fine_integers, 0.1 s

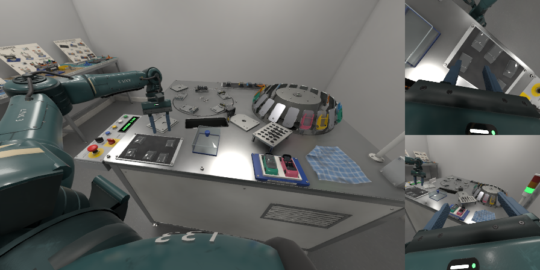R 339 -335 325, 76 65 -7, 62 -68 39, 110. L 422 416 89, -28 -26 -93, -70 71 1, 50. Base. Head 29 40. Camera 104 41 444, 67 37 -64, 48 -88 0
33870,-33547,32526,-18367,-11313,-19876,11000,42201,41618,8891,10576,-25623,1962,4976,0,0,0,5047,7001

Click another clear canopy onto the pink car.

33863,-33539,32536,-18362,-11314,-19877,11000,43351,40802,7091,8511,-26304,1552,4976,2,-3,-1,5040,6998
